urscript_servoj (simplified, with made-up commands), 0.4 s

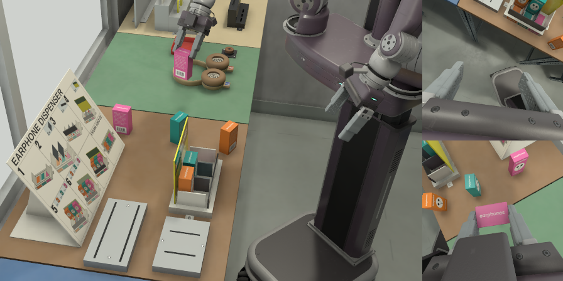R joints 63 26 31 107 -106 -41 23, 336 -426 1048, 58 26 -77, 42 -91 1, 51. L joints 19 -8 15 144 60 22 78, 327 203 1164, 38 -21 -90, -48 -88 0, 94. Torso joints 850. Base. Camera 1243 855 1958, -49 -60 -63, -80 60 5
right: servoj([1.1072, 0.4524, 0.5434, 1.8750, -1.8443, -0.7175, 0.3973])
right: rq_move(118)
left: servoj([0.3294, -0.1437, 0.2538, 2.5183, 1.0407, 0.3816, 1.3550])
left: rq_move(0)
set_torso([0.850])
set_base([0.000, 0.000, 0.0000])

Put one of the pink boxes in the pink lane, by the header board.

right: servoj([0.8432, 0.1422, 0.8745, 2.0461, -1.0486, -0.6487, 0.1028])
right: rq_move(123)
left: servoj([0.3315, -0.1443, 0.2546, 2.5178, 1.0417, 0.3843, 1.3520])
set_base([0.000, 0.000, -0.0002])
